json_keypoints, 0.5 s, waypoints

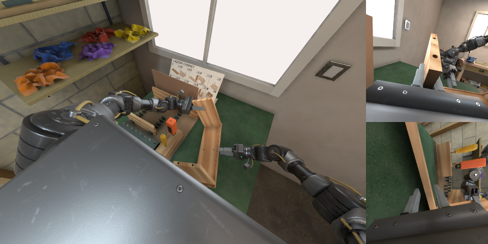R 462 -1 64, -29 86 -42, -14 40 91, 36. L 586 214 205, 32 -94 11, -95 -32 0, 15. Base. Head 34 55. Camera 110 40 761, 47 32 -82, 56 -83 0
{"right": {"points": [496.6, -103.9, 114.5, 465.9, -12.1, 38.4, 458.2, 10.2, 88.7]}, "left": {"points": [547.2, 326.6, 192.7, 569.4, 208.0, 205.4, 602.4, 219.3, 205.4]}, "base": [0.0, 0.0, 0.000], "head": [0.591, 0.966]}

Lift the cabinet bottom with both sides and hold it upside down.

{"right": {"points": [477.0, -45.7, 86.7, 446.4, 46.1, 10.6, 438.7, 68.5, 60.9]}, "left": {"points": [547.1, 327.0, 192.6, 576.3, 210.8, 204.4, 595.2, 217.3, 204.4]}, "base": [0.1, 0.0, 0.000]}
